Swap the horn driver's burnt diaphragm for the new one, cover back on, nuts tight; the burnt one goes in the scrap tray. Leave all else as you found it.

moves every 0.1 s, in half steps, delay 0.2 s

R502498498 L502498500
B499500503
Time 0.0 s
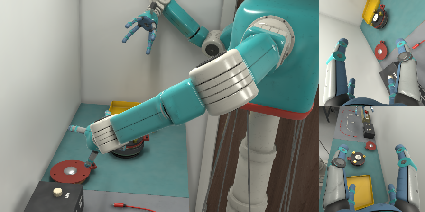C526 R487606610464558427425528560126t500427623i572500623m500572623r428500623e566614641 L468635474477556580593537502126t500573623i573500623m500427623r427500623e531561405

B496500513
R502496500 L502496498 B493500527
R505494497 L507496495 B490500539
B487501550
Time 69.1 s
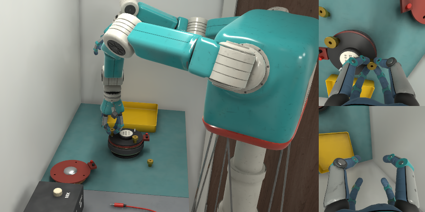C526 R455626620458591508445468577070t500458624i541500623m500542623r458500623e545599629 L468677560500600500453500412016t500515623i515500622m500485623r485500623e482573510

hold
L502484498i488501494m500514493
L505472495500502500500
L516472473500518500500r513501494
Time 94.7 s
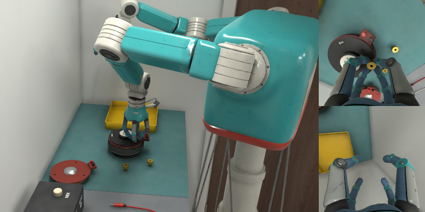C526 R455626620458591508445468577070t500458624i541500623m500542623r458500623e545599629 L489677551500600500599500490017t500514623i516500623m500484624r486500623e477574500

Lt500491496i487500494m500514493r512500494
Lt500492496i488500495m500512494r511500495
L502498500500474500500t500491495i486500493m500514493r513500493
L502498500500426500500t500489494i485500492m500516491r514500492
L502498500500394500500e503492505
L502498500500384500500t500491496i487500494m500514493r512500494
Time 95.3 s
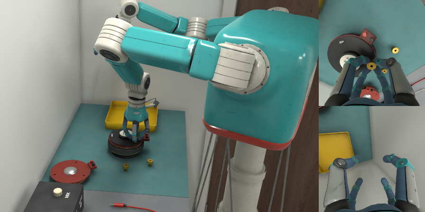C526 R455626620458591508445468577070t500458624i541500623m500542623r458500623e545599629 L489677551500600500600500498016t500514623i515500623m500485623r486500623e477574500

L502498500500382500500t500493496i489500495m500511494r510500495
L502498498500384500500
L502498498500384500500t500492496i488500494m500513494r511500494e505490507
L502498498498382500500t500493497i489500495m500511495r510500495
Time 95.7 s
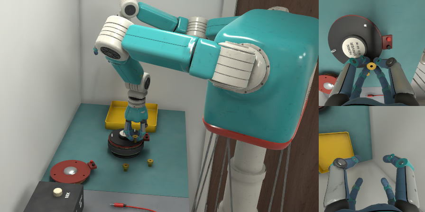C526 R455626620458591508445468577070t500458624i541500623m500542623r458500623e545599629 L489677551500600500568500573016t500514623i515500623m500485623r486500623e477573501

L502498498498382500500
L502498498500382500500
L502498498500384500500
L502498498498382500500e506490510
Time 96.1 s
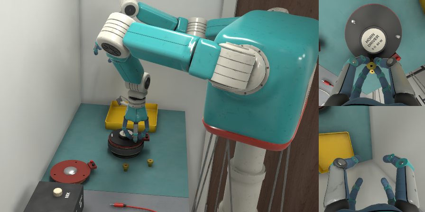C526 R455626620458591508445468577070t500458624i541500623m500542623r458500623e545599629 L489677552500600500486500599017t500515623i516500623m500485623r486500623e478572503

L503498497498382500500t500491495i487500494m500512494r511500494
L503498497500382500500t500490495i486500493m500514493r513500493
L503498497500382500500t500489495i485500493m500515493r514500493e511488517
L503498497498382500500t500489495
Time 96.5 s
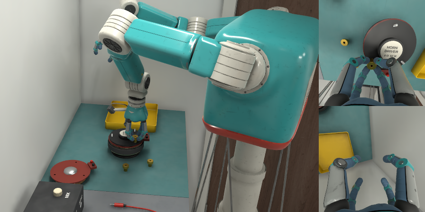C526 R455625621458591508445468577070t500458624i541500623m500542623r458500623e545599629 L489677552500600500414500551017t500515623i516500623m500485623r486500623e479569505

L504496499498384500500
L504494499500384500500
L502492498500408500500
L502494498500456500500
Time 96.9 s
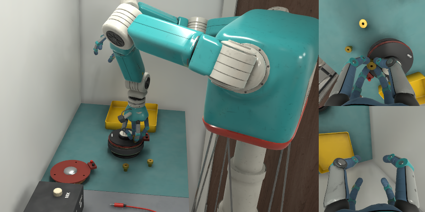C526 R455626620458591508445468577070t500458624i541500623m500542623r458500623e545599629 L489677552500600500406500465016t500514623i515500623m500485623r486500623e482566508

Lt500491495i487500493m500513493r512500494
Lt500493497i489500495m500511495r510500496
hold
hold
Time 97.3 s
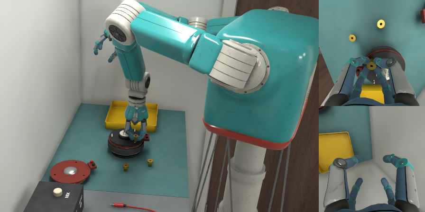C526 R455626620458591508445468577070t500458624i541500623m500542623r458500623e545599629 L489677551500600500429500430016t500514623i515500623m500485623r486500622e483564510

L502482498t500492496
L503470497500506500500
L506474489500532500500
L509484479500562500500
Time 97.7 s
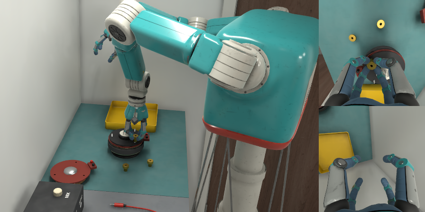C526 R455626620458591508445468577070t500458624i541500623m500542623r458500623e545599629 L489676551500600500428500430017t500515623i515500623m500485623r485500623e483563510

L511492470500584500500
L514496466500596500500
L514500464502602500500
L516502465502602500500i488501494m501512494r511501494
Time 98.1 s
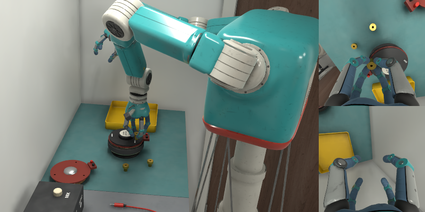C526 R455626620458591508445468577070t500458624i541500623m500542623r458500623e545599629 L491672547500600500406500466017t500514623i516500624m500484623r485500623e481560506

L514504464500602500500t500491495i487501493m501514493r512501493e494496489
L514506464500602500500t500490495i486501493r513501493e497498493
L514510466500602500500e489510483
L513512468500602500500m501514493e486518479
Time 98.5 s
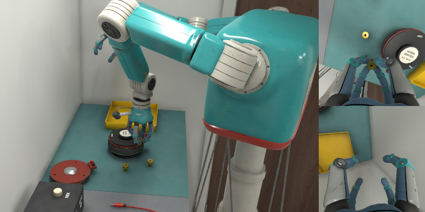C526 R455626620458591508445468577070t500458624i541500623m500542623r458500623e545599629 L494673539500600500409500542017t500514623i516500623m500485623r486500623e479560502

L513516470500602500500m501514493e483526474
L513520470500604500500e483528474
L512522474502604500500e486528479
L509524475502602500500e487534477
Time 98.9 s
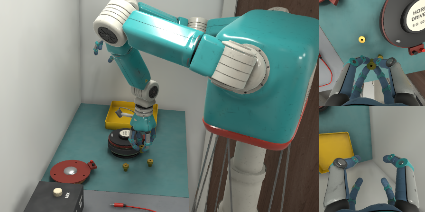C526 R455626620458591508445468577070t500458624i541500623m500542623r458500623e545599629 L496676532500600500465500594016t500514623i516500623m500485623r486500622e476563497

L509528479500602500500e488538479
L508530483500602500500e494534490
L505530489502594500500e497532497
Re500500500 L504530493502584500500e498532498
